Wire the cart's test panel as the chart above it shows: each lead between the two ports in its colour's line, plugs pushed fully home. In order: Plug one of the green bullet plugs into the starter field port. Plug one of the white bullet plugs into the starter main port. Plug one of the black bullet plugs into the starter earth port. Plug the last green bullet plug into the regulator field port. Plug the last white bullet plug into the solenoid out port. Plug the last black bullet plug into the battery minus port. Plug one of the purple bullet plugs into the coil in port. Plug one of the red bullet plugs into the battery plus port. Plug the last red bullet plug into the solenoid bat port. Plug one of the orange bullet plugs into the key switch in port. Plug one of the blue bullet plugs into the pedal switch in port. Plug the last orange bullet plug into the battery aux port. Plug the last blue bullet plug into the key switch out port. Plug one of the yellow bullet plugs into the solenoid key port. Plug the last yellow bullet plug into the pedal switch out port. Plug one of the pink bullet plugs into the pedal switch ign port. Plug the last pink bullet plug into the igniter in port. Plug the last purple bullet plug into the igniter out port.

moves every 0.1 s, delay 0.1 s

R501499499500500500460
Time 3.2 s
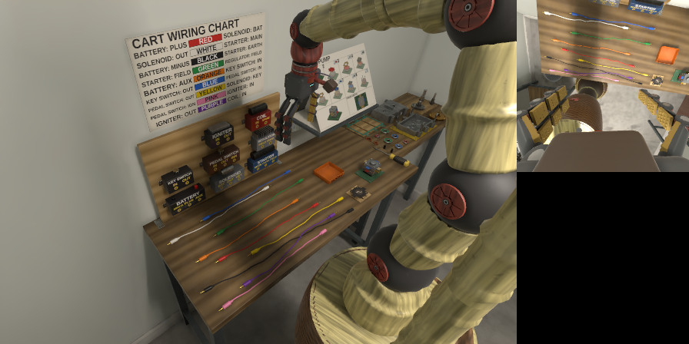C541 R523620432500600499563501578132e562519340

R501501500500501500460
R502504503500503500460
R504510508500506501500
R506517513501510502460
R507525520501514502460
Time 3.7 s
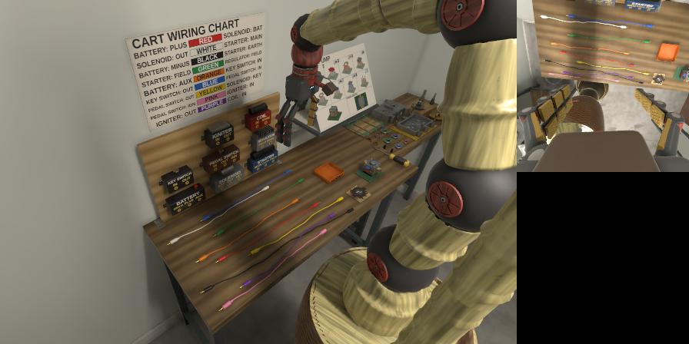C541 R524625435498600500570501572113e561520344

R509531525501517502460
R510536529502520502460
R511539531503522502460
R512540531503522502460
R512540530503522502460
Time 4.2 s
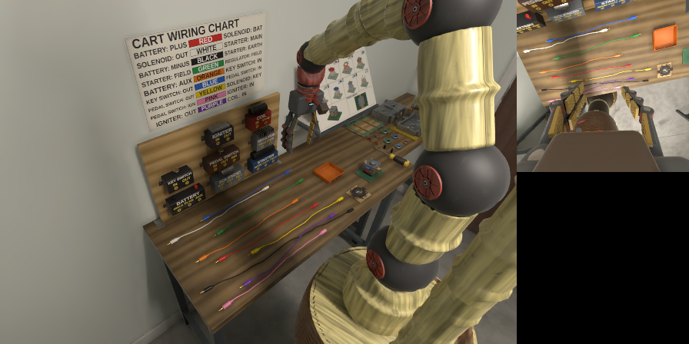C541 R529646451495600502591503541067e557525361

R511539531503523502460
R511540530503523502462
R511539531504522501500
R510539531504522501500
R510539531504523501500
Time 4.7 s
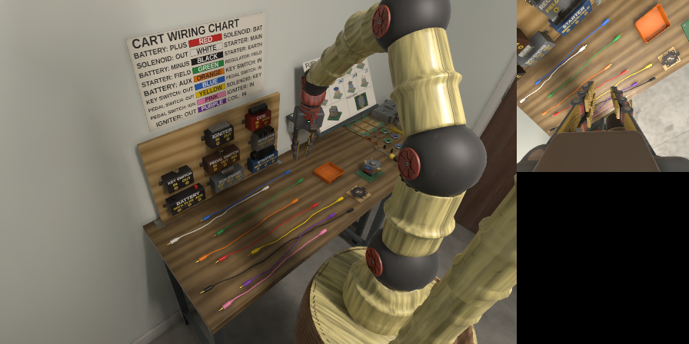C541 R535670471495599509600505496020e556535381

R511540531504523501500
R510540531504522500500
R510539531505522500500
R510539531505523500500
R511539530504523500500
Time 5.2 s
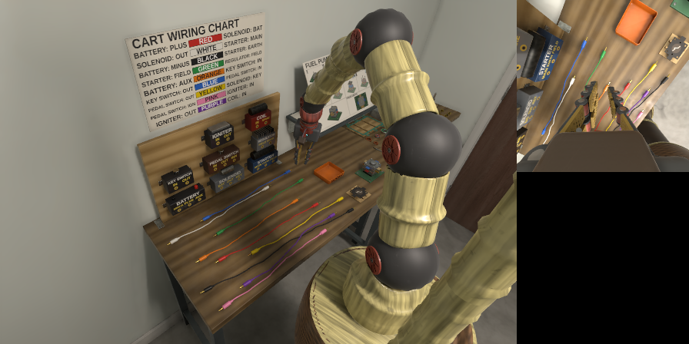C541 R540691487500599515591506459020e554550401

R511538530504522500500
R510536531504521499500
R508529528504519499500
R506522524504515499500
R505513518503511499500
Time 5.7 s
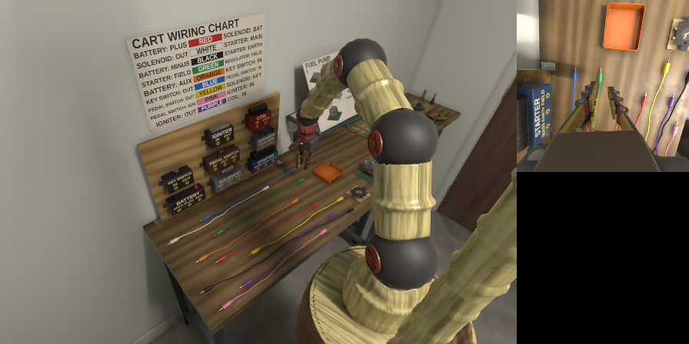C541 R545711504508598518569508428020e553567415

R503507511502507500500
R502502505502504500500
hold
R500498499
hold
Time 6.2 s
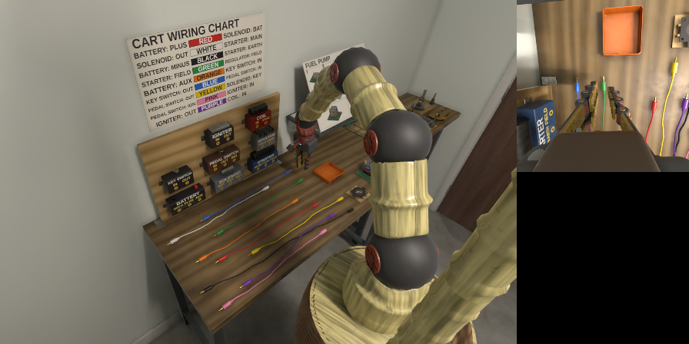C541 R546712506509598519566509425020e552570418

hold
hold
hold
R500496498
R500496497
hold
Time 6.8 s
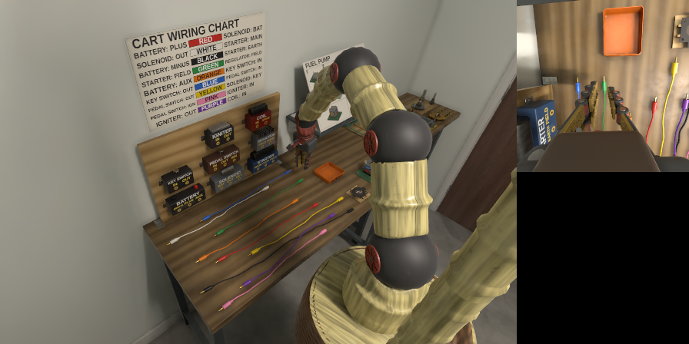C541 R546712506509598519566509425020e552570417

R500498498
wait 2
R499502498
R498508497
R497519496
R495527496500500500500
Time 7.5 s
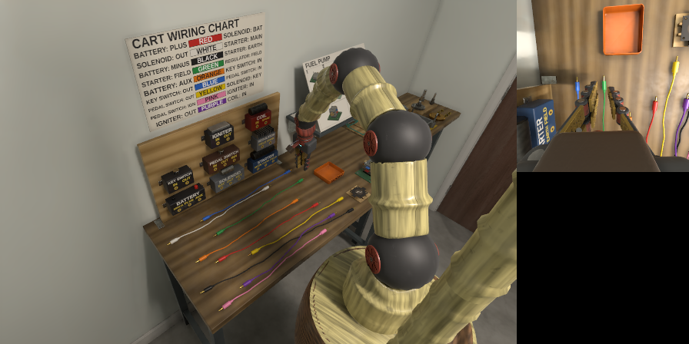C541 R545716505509598519566509425020e552573419

R494532496
R494532496
R497526497
R499517498
R500510499
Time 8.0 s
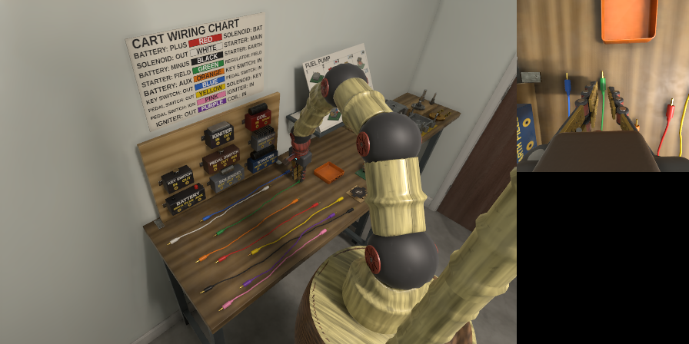C541 R543732505509598519566508425020e549584424

R500506499
R500503499
hold
hold
R500497498500500500480
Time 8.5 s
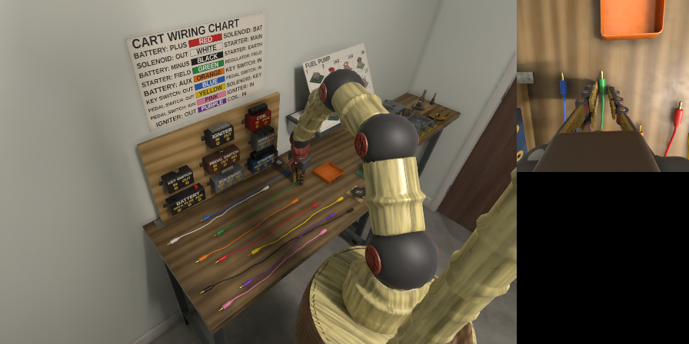C541 R543734505509598519566508425020e549586424

hold
hold
R500498499
hold
hold
hold
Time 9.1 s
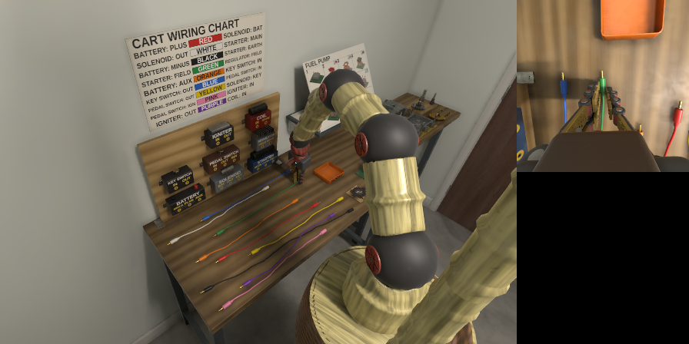C541 R542734505509598519566508425011e549586424

hold
hold
hold
R501492498
R501485498
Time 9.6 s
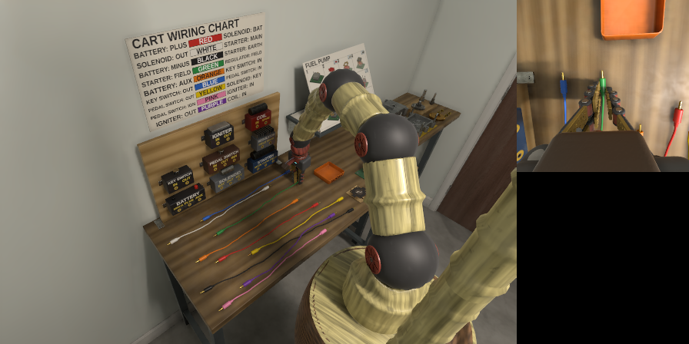C541 R543733505509598519566509425011e549585424

R500474498500496500500
R498468497499491500500
R494467498499483499500
R491472500499476499500
R487475500499473499500
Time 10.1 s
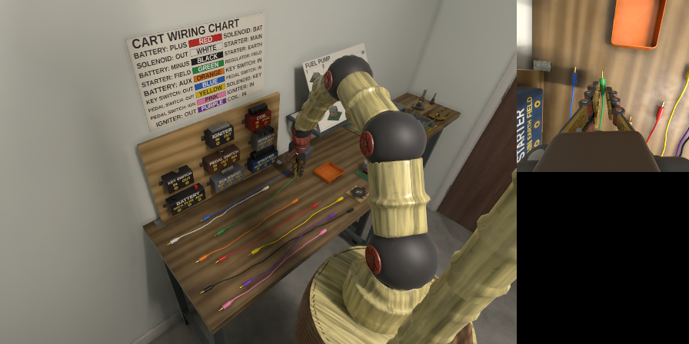C541 R540719504505598520582507443011e550574420

R485475501499473499500
R484476501499473498500
R484476501499472498500
R484476500500472498500
R485479500500472499500
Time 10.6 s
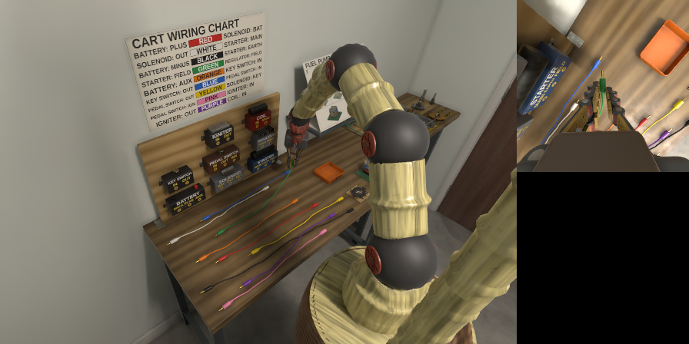C541 R532707505498598520599504491011e549567416

R486486501500472499500
R488496503500472499500
R491509504500472498500
R493518506501473498500
R495521505501475499500
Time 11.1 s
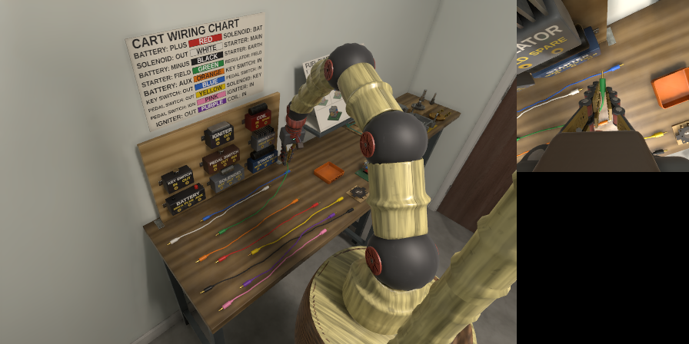C541 R525710508490598516589501546011e548570419

R496518504501478500500
R495512504501484500500
R494508504501489499500
R494504505
R494502505501498500500
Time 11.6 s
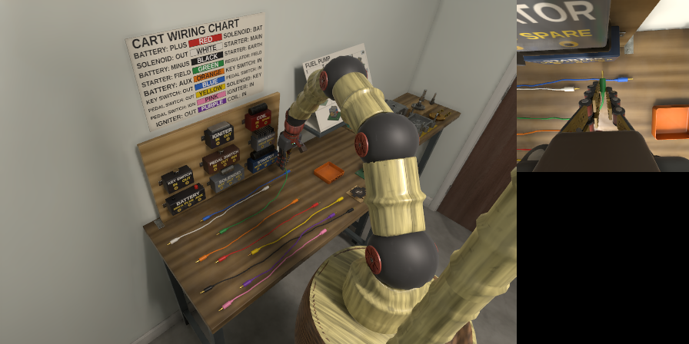C541 R522716511488598514577500564011e547578423

hold
R500498500
R501497499
hold
R500498499
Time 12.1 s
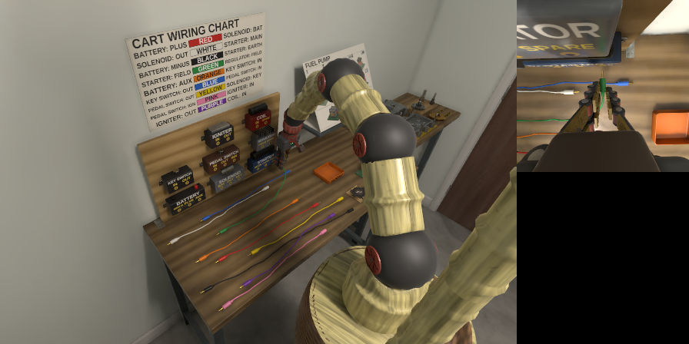C541 R522716512487598515576500565011e547579424

R499499500500499500500
R499500501
R499499501
R498498501
R497498502
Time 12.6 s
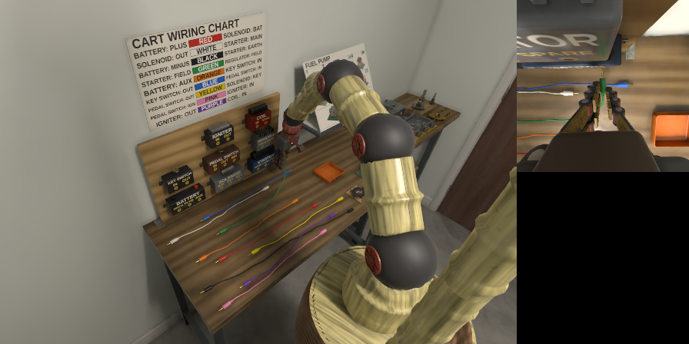C541 R521717514487598515576500565011e547580424

R497498503
R497498502
R498498501
hold
hold
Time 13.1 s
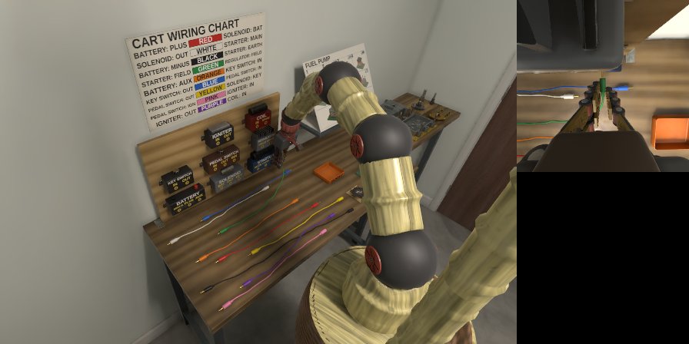C541 R520717515487598514576500565011e546581425

R500497500500500500510
R500497500500500500507
hold
R500498499
hold
hold
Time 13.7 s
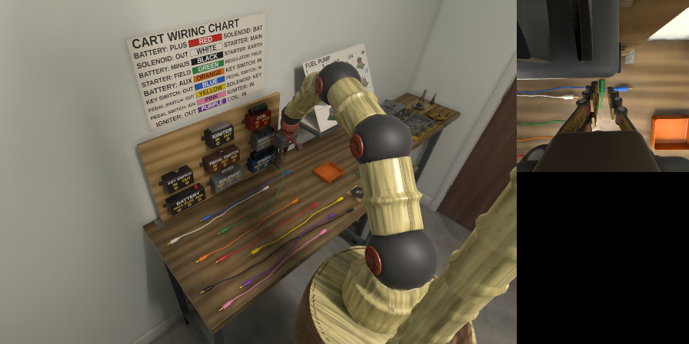C541 R519717515487598514576500565018e546581425

R500498498501500501500
R500500498503501502500
R501502498504502503500
R501501498503502503500
hold
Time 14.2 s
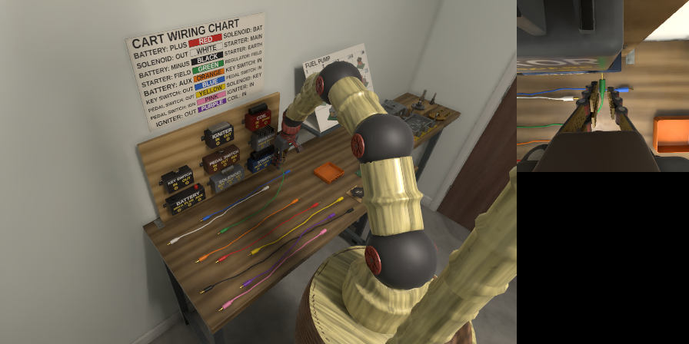C541 R520718515484597518577500564018e547581424

hold
R500498498500500500482
hold
hold
hold
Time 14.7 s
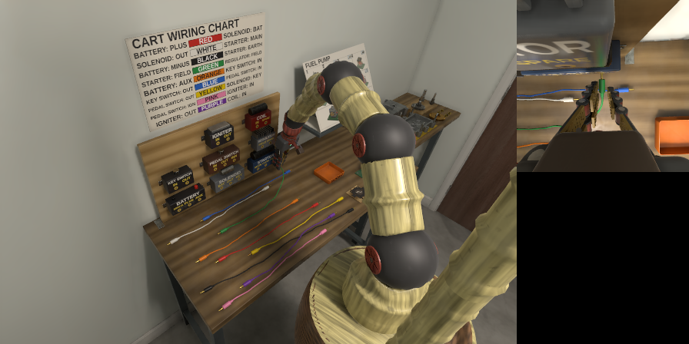C541 R520718515484597519577501563016e547581424

hold
R500498499
hold
hold
hold
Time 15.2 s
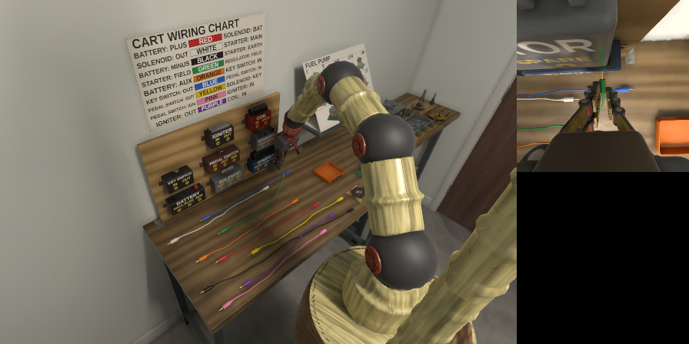C541 R519718515484597519577501564011e547581424

hold
R496496504499499498500
R492495509497499497500
R490496511
R490500512
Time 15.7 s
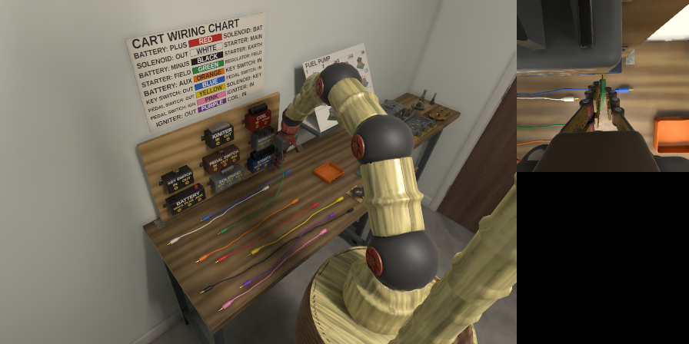C541 R518716517487598515576500565000e545584427

R494501506502500501500
R495500505
hold
hold
R499499500500500500500
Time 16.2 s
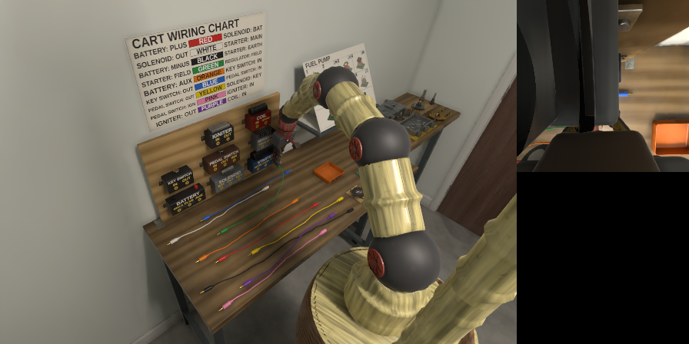C541 R517717518487598515576500565000e544585427

hold
hold
hold
hold
hold
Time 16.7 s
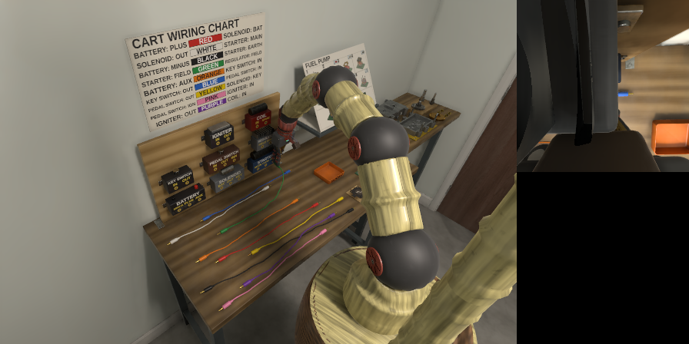C541 R517717518487598514576501565000e545585427

hold
R500498498501500500514
R501497497
R503497494501501500500
R505497491
R505496492
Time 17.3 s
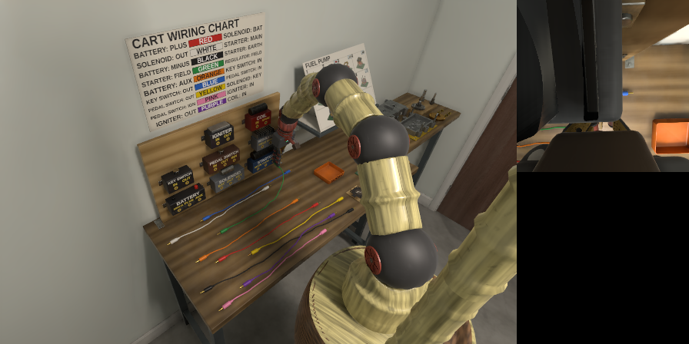C541 R518717517487598515577500564008e545582426

hold
hold
hold
hold
hold
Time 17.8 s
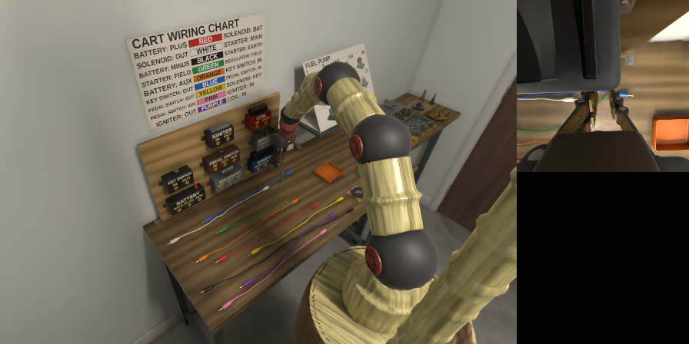C541 R518717516487598515577500564020e545582425

hold
hold
hold
R501498498
hold
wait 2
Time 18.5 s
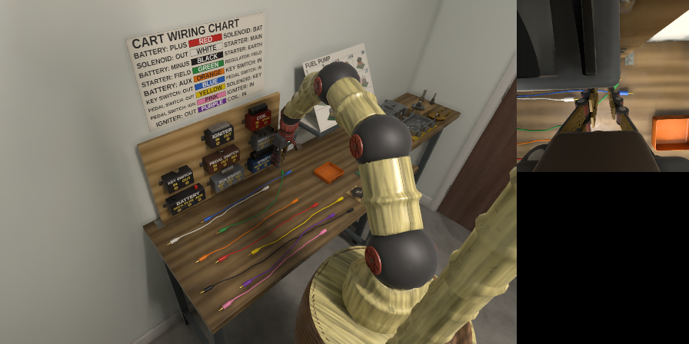C541 R519717516487598515577500564020e546581425

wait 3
R501494498
R501488497500501501500
R503480496499503502500
R504475495498507502500
R505479496498514502500
R505486499499520502500
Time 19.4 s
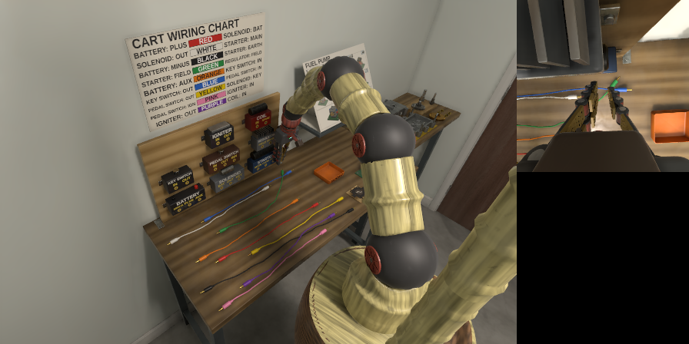C541 R520709515486598515582503557020e547575422

R506496501499523502500
R508503502499524502500
R510507503500524502500
R510507503500524502500
R508505501500521502500
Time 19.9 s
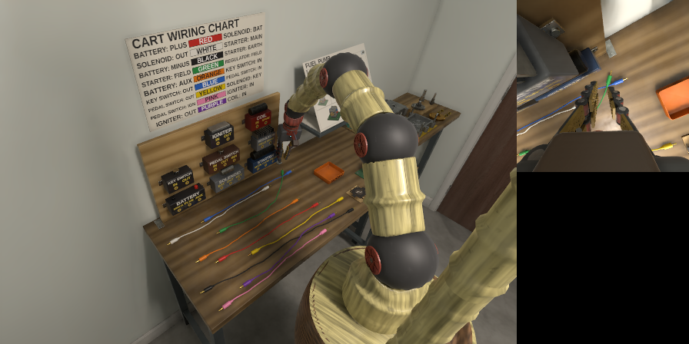C541 R525710517490598519599507513020e548576423

R507504501500516501500
R505502500500511501500
R503501500501507501500
hold
R500498498500501500500
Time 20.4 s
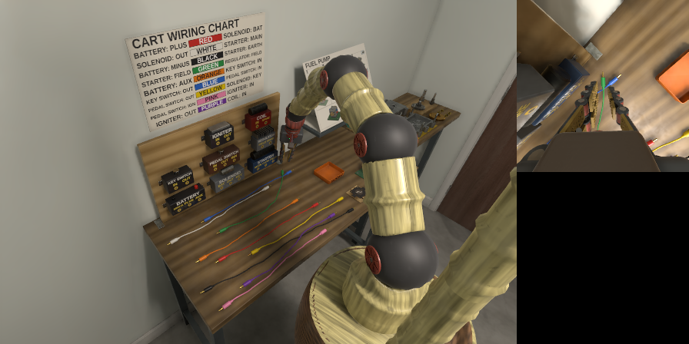C541 R527712518492598521599509494020e548577423

hold
hold
R500502500
R500508502
R499517505500499502500
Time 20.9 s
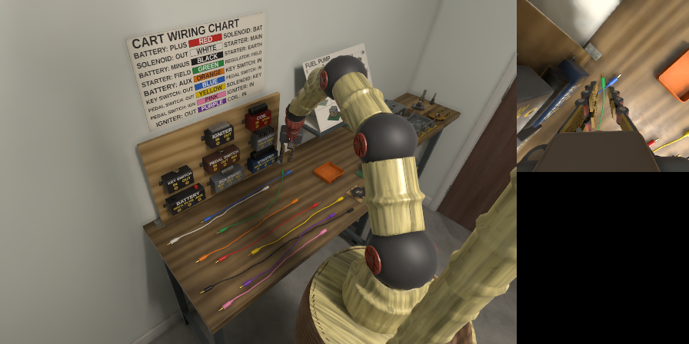C541 R527714519492598520599509493020e548579424

R497524508501499503500
R497528509501499504500
R497528508
R498525505501500502500
R498521500
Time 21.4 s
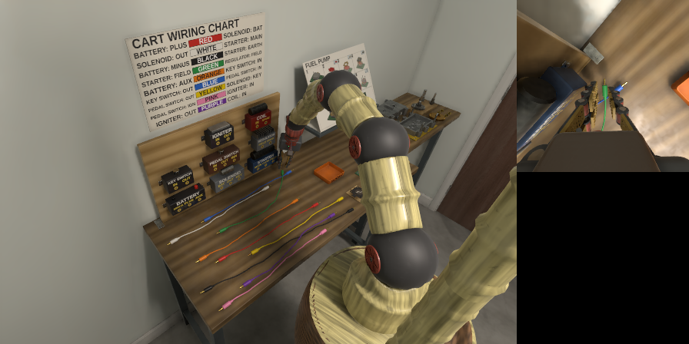C541 R525728523488597520599514495020e548592431

R499513495500500500500
R500506491500500498500
R500501489501500497500
R500500487500500496500
R500500490500500497500
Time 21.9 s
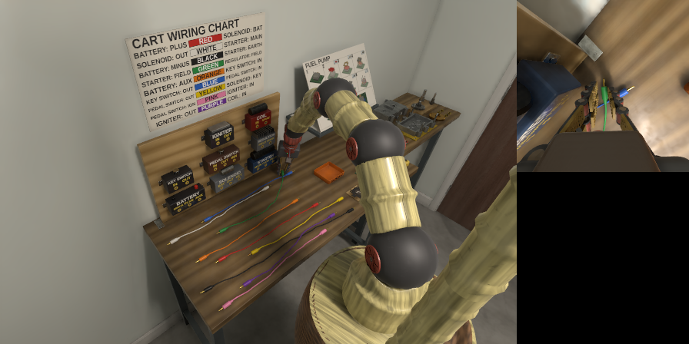C541 R525734520491597520599511494020e547593430

R500502494500500498500
hold
R500499498
hold
R500499498500500500490
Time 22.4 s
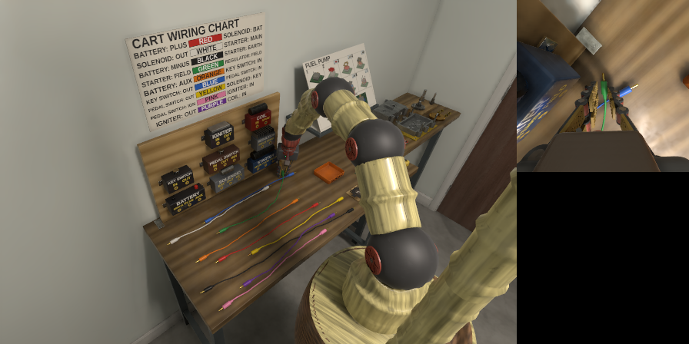C541 R525735518493598520599509494020e546593430

R500499498500500500490
R500499498500500500490
hold
R501499498500500500489
hold
hold
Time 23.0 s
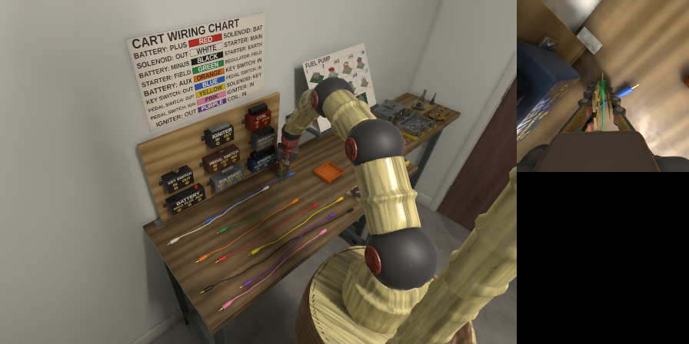C541 R524735518492598520599509494012e546593430

hold
hold
hold
hold
hold
R501494498
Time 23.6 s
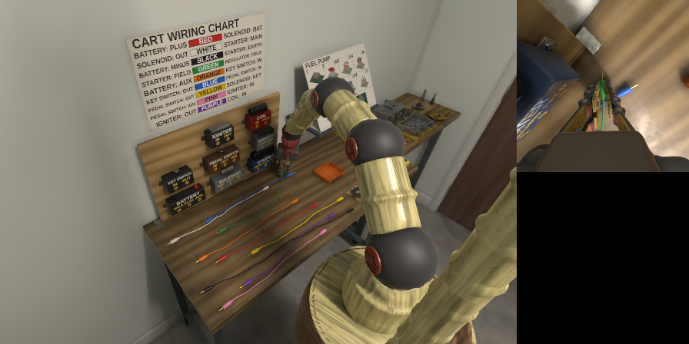C541 R525735518492598520599509494012e546593430

R501486498
R502474498500498500500
R502464496500494499500
R502456494500487498500
R502453490500481497500
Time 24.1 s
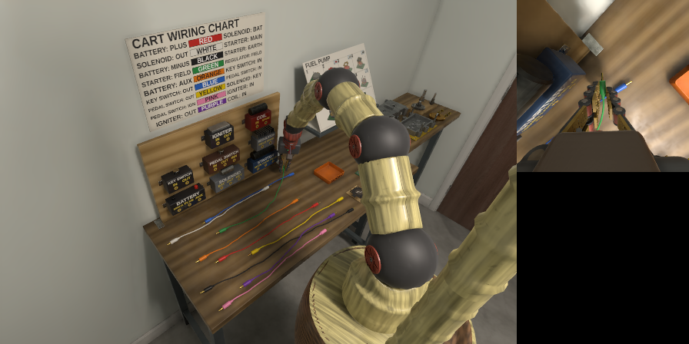C541 R526721517492598520600507504012e547582426

R503454481500477497500
R503461474500474497500
R500479478500474497500
R497501487500475497500
R494519497500479497500
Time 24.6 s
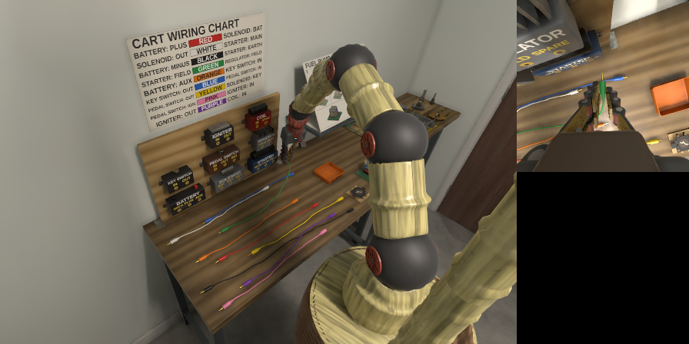C541 R526708508489598516586501552012e549570418

R493524505501484498500
R494518507501489499500
R494510506501493500500
R494503505
R495501504
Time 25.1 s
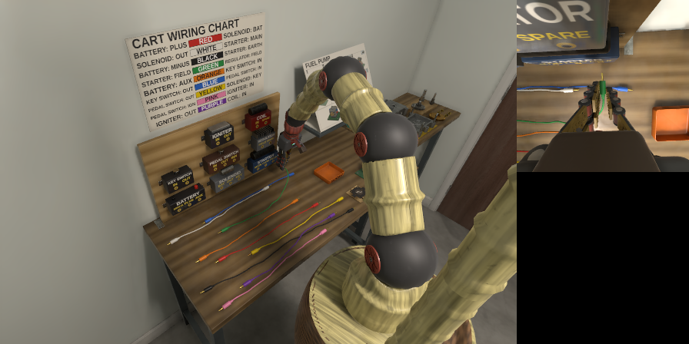C541 R522717512487598515577500564012e548578423

hold
R499499500
hold
hold
R500498500
R498498501
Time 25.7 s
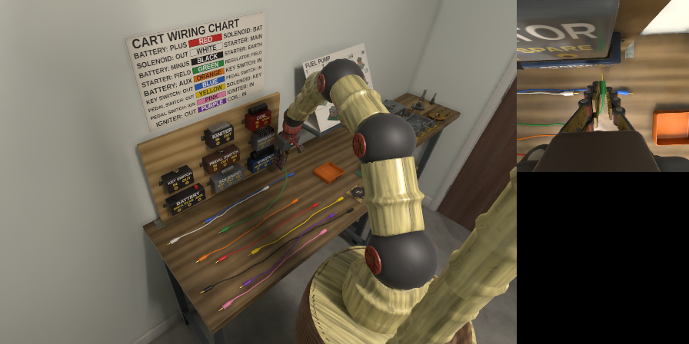C541 R521717513487598515577500564012e547579424

R497499502
R496498503
R496498504
R496498504
R496498503
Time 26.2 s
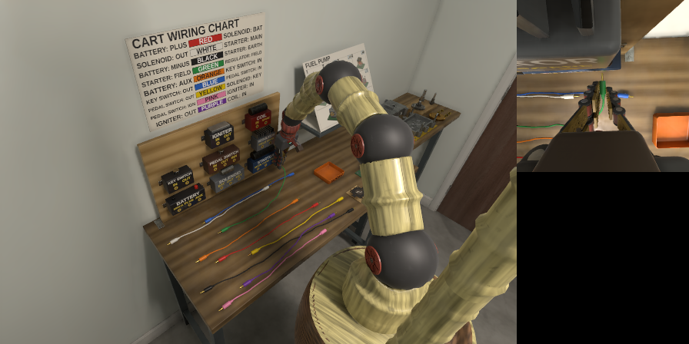C541 R520717515487598515577500564012e546581425

R496497504
hold
R498497501
hold
hold
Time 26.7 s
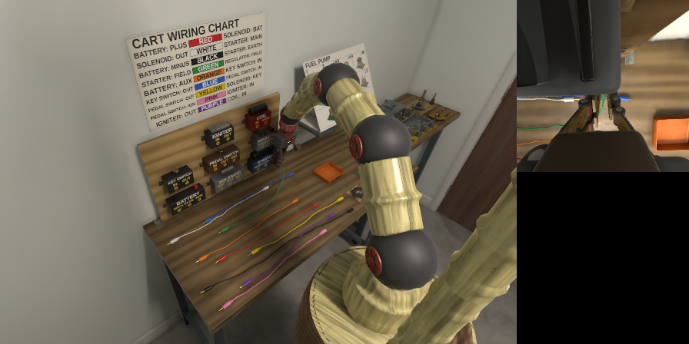C541 R518717516488598515577500563012e545582426

R497498503502500501500
R496498505
R495498506502499501500
R493498508
R492497509503500502500
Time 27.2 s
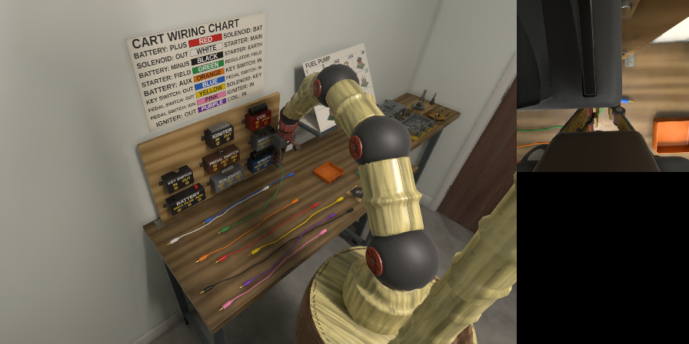C541 R518718517487598516577500564012e545584427

R492496509
R493495508
R494495507
R497496503502500501500
R500497499501500500500
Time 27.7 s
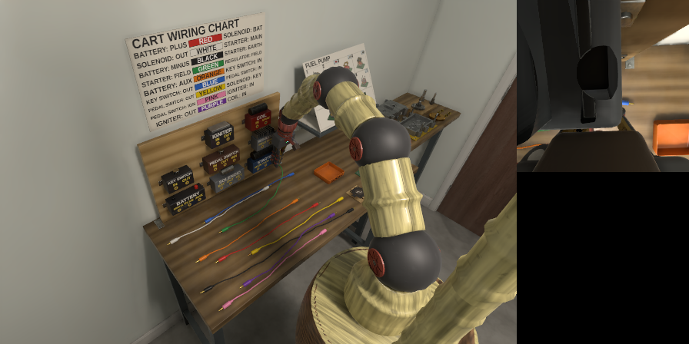C541 R517718518487598516577500564012e544585427

R501497498
hold
hold
R500497499500500500510
R500497499500500500508
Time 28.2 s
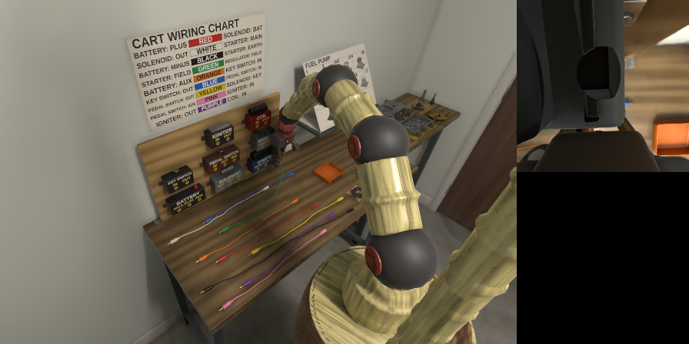C541 R517718518487598516577500564012e545584426

hold
hold
hold
hold
hold
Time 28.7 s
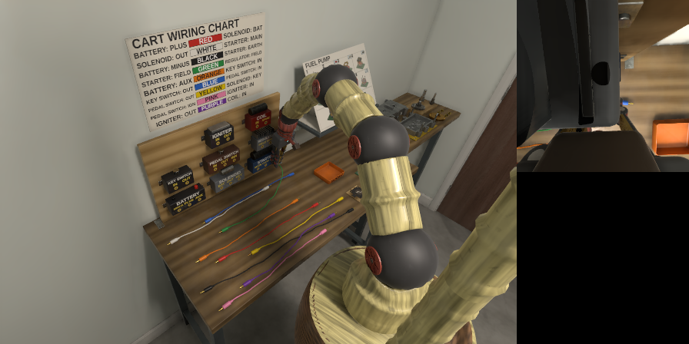C541 R517717518487598516577500564020e545584426

hold
R500498498
hold
hold
R501492497
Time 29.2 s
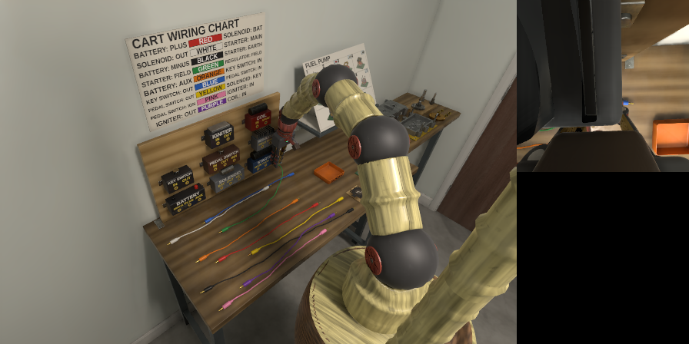C541 R517717518487598516577500564020e545583426

R502486495500501500500
R504481491499506501500
R506481486498512501500
R506486482499519501500
R506494479499525501500
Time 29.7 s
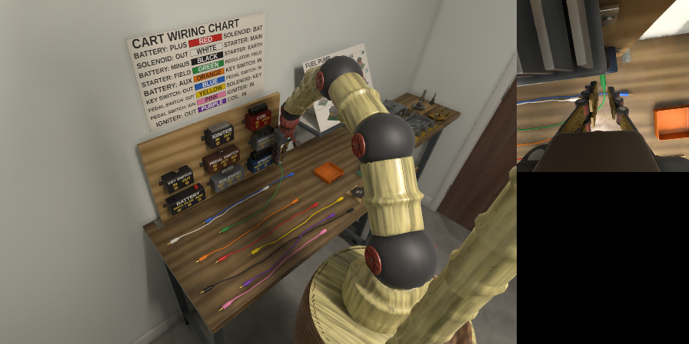C541 R519710513489598517587502550020e546575422

R502499478499527502500
R498497481500527502500
R492495483500528501500
R488493485499528501500
R484492486499528502500
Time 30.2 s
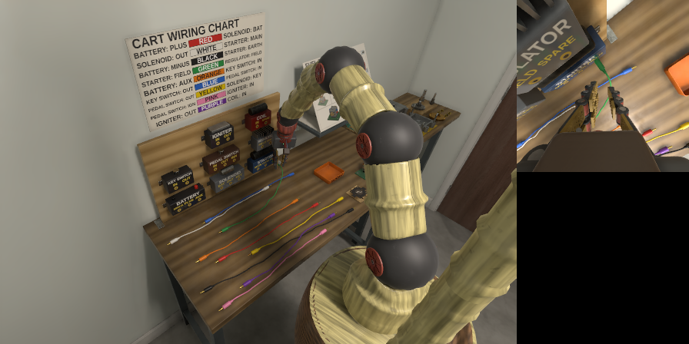C541 R517709504496598520600504500020e542569416

R484492487500528502500
R483493487501528502500
R484495486500529501500
R487501485500529501500
R489507486501528502500
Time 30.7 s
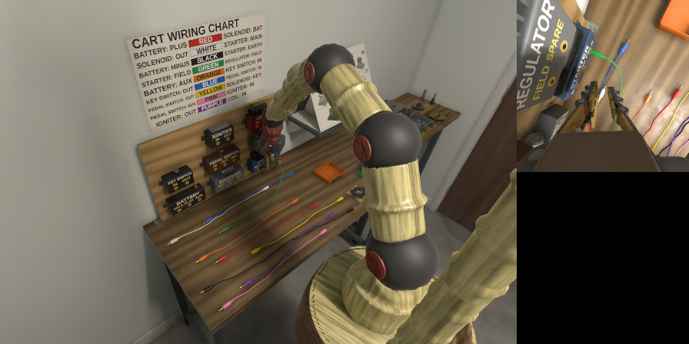C541 R508708496505598520583507445020e534567411

R492510487501524502500
R494508489501520501500
R496506491501515501500
R497502494500509501500
R499499496500504500500
